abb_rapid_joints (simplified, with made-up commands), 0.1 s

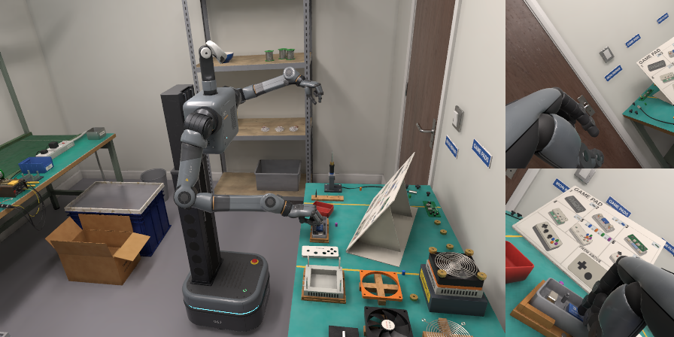R joints -15 28 -15 106 -12 -20 41, 551 -287 38, 51 7 -86, 86 1 51, 0, tips 23 44 81, 24 47 124, 6 44 75, -13 40 67. L joints -24 71 37 103 -72 52 151, 498 422 355, 37 -22 -90, -86 27 -42, 7, tips 16 -29 124, 25 -63 125, 6 -44 75, -13 -40 67. Torso joints 692. Base. Camera 647 -1534 910, -24 87 -44, 97 23 -8
T_ROB_R: MoveAbsJ [-14.7,27.7,-14.6,105.9,-11.8,-20.0,40.9], v10, fine, tool0;
T_ROB_R: g_MoveTo 0.0;
T_ROB_R: Set_thumb [23.2,43.6,80.6];
T_ROB_R: Set_index [23.5,47.5,123.9];
T_ROB_R: Set_middle [5.6,44.0,75.2];
T_ROB_R: Set_ring [-13.1,40.4,67.3];
T_ROB_L: MoveAbsJ [-23.6,71.0,37.3,102.8,-71.7,51.9,150.9], v10, fine, tool0;
T_ROB_L: g_MoveTo 7.2;
T_ROB_L: Set_thumb [16.2,-29.5,123.9];
T_ROB_L: Set_index [24.9,-62.6,125.1];
T_ROB_L: Set_middle [5.6,-43.7,74.7];
T_ROB_L: Set_ring [-13.1,-40.4,66.5];
Set_torso [692.1];
Set_base [0.0,0.0,0.0];

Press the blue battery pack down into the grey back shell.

T_ROB_R: MoveAbsJ [-14.9,26.9,-15.3,107.3,-13.6,-21.5,41.6], v80, fine, tool0;
T_ROB_R: Set_thumb [23.6,44.3,80.3];
T_ROB_R: Set_index [23.5,48.9,124.7];
T_ROB_R: Set_middle [5.6,43.7,75.3];
T_ROB_R: Set_ring [-13.0,39.6,67.8];
T_ROB_L: MoveAbsJ [-23.6,71.0,37.5,102.7,-71.6,52.0,150.8], v20, fine, tool0;
T_ROB_L: g_MoveTo 7.5;
T_ROB_L: Set_thumb [16.3,-29.5,123.9];
T_ROB_L: Set_index [24.6,-62.1,124.9];
T_ROB_L: Set_middle [5.6,-43.9,74.3];
T_ROB_L: Set_ring [-13.2,-40.5,66.1];
